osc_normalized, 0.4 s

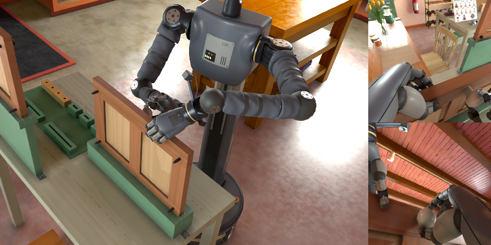R 552 -38 366, 96 -27 0, -7 -25 96, 20, tips 15 23 125, 15 71 125, 7 44 70, -10 40 64, -21 40 57. L 618 33 381, -21 -54 -82, -93 36 0, 19, tips 15 -30 124, 21 -64 125, 4 -63 125, -13 -62 121, -28 -61 110. Base. Camera 1399 510 1194, -69 -33 -65, -51 86 10

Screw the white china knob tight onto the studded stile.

[0.000, 0.000, 0.000, 0.000, 0.000, 0.000, 0.45, -0.047, -0.126, 0.025, 0.010, 0.122, 0.021, 0.000, 0.000, 0.000, 0.000, 0.000, 0.000, 0.000, 0.000, 0.000, 0.000, 0.000, 0.000, 0.000, 0.000, 0.000, 0.91, 0.000, 0.000, 0.000, 0.000, 0.000, 0.000, 0.000, 0.000, 0.000, 0.000, 0.000, 0.000, 0.000, 0.000, 0.000, 0.000, 0.000, 0.000]
